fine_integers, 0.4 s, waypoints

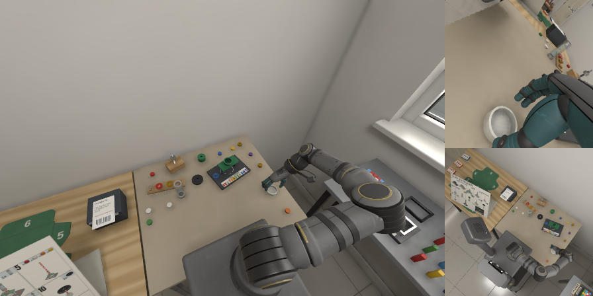R 299 -246 41, -2 4 -100, 23 97 4, 56, tips 13 5 105, 18 74 105, 3 74 105. Base. Camera 11 126 752, 62 -27 -74, -40 -92 0
29927,-24635,4056,-3580,-30997,-621,5631,1272,483,10464,1812,7365,10533,340,7381,10488,0,0,0

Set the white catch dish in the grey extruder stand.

29988,-24761,1667,-3582,-30994,-607,5663,1275,466,10463,1809,7386,10532,344,7402,10490,4,7,0
